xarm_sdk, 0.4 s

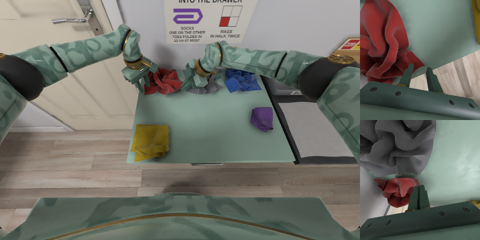R 611 -18 800, 10 52 -85, -93 -25 -26, 2. L 604 161 808, 0 -4 -100, -77 63 -2, 33. Base. Head 0 60. Camera 169 0 1271, 50 0 -87, 0 -100 0
right.set_servo_cartesian([611.4, -18.1, 800.2, -163.0, 27.2, -66.8])
right.set_gripper_position(17)
left.set_servo_cartesian([604.3, 161.0, 807.9, -178.9, -1.8, -129.4])
left.set_gripper_position(259)
base.move(0.0, 0.0, 0.0)
head.move(-0.1, 60.3)

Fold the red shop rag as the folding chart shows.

right.set_servo_cartesian([611.8, -17.8, 799.3, -163.3, 27.3, -67.2])
right.set_gripper_position(8)
left.set_servo_cartesian([610.0, 154.6, 796.6, -179.1, -0.9, -129.4])
base.move(0.0, 0.1, 0.0)
